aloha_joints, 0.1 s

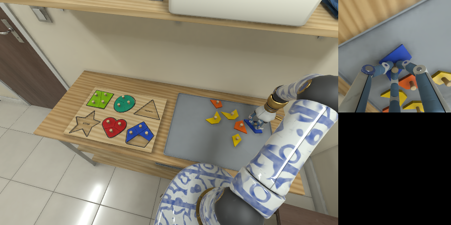R joints 30 50 7 89 -8 42 -144, 530 -223 789, -1 0 -100, -57 82 1, 9, tips 0 -12 146, 11 6 146, -11 6 147. Torso joints 513. Base. Camera 11 165 1526, 56 11 -82, 20 -98 0
[0.527, 0.879, 0.122, 1.551, -0.141, 0.726, -2.518, 0.06, 0.000, -0.012, 0.146, 0.011, 0.006, 0.146, -0.011, 0.006, 0.147, 0.513, 0.000, 0.000, 0.000]

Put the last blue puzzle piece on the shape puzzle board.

[0.529, 0.865, 0.124, 1.553, -0.141, 0.737, -2.518, 0.00, 0.000, -0.005, 0.143, 0.003, 0.002, 0.142, -0.003, 0.001, 0.142, 0.513, 0.000, 0.000, 0.000]
